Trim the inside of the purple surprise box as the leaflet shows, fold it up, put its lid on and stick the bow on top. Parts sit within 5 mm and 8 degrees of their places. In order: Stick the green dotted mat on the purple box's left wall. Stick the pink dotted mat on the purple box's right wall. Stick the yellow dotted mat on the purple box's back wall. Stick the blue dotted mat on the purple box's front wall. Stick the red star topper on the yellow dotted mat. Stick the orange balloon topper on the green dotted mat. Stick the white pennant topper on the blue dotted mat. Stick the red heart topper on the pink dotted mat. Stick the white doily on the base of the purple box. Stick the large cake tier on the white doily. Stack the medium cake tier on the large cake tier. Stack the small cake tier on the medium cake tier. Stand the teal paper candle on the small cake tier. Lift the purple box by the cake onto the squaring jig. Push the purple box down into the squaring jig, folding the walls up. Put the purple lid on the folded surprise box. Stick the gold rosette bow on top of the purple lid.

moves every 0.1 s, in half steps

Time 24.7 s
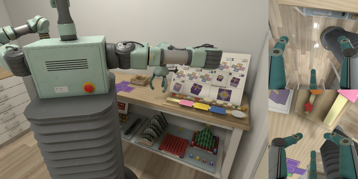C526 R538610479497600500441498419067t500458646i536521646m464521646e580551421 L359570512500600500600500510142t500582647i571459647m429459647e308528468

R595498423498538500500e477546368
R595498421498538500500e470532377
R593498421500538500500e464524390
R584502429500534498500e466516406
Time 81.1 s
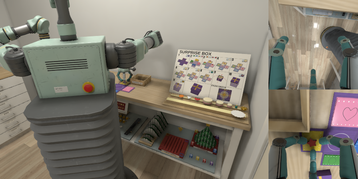C526 R476625546499600500415500447041t500471633i524514633m476514633e530539507 L359571513500600500600500510142t500582647i571459647m429459647e308527467

R531422476500514498500t500501499m501500500
R548420464500524500500t500504500i498499500
R566442451500532500500
R579470441500538500500
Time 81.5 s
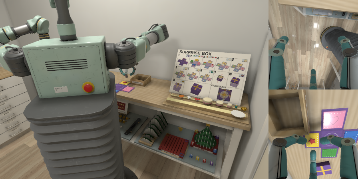C526 R484611540500600501409500459039t500472633i524514633m476514633e539530501 L359570512500600500600500510142t500582647i571459647m429459647e307527467

R587492436500542498500
R587498436500542500500
R587500436500542500500
R587498436500542500500
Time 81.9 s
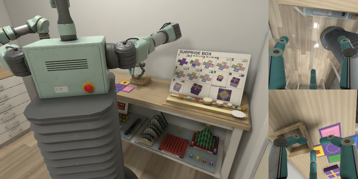C526 R500610528500600501401500485038t500473633i524514633m477513633e554529488 L359570513500600500600500510142t500582647i571459647m429459647e307527467

R586498434500542500500
R586498434500542500500
R584498435500542500500
R587498436500542498500
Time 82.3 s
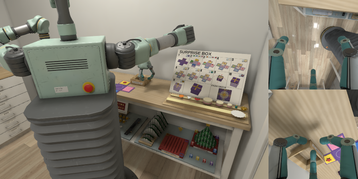C526 R516611516500600502401500513038t500473633i524514633m477513633e567532471 L359570513500600500600500510142t500582647i571459647m429459647e307527467

R585498437500542498500
R587498436500542500500
R585498437500542500500
R584498435500542500500
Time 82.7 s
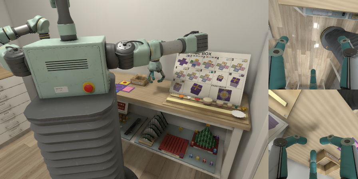C526 R532611505500600502408499539038t500473633i524514633m477514633e577539450 L359570513500600500600500510142t500582647i571459647m429459647e308527467

R585498437500542500500
R585498437500542500500
R587498436500542500500
R586498434500542498500
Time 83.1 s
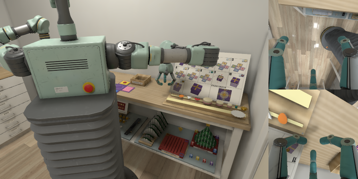C526 R546611494500600502420499560038t500473633i524514633m477514633e580549428 L359570513500600500600500510142t500582647i571459647m429459647e308527467

R584506435500542498500
R583514437500542498500
R573528444500536500500e487534427
R561536454500530500500e486532441
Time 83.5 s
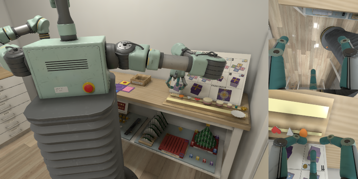C526 R564614481501600502441499581038t500473633i524514633m477514633e578556411 L359570512500600500600500510142t500582647i571459647m429459647e308527468

R540536469500520500500e489526465
R524526481500514498500e493516481
R511512491
hold
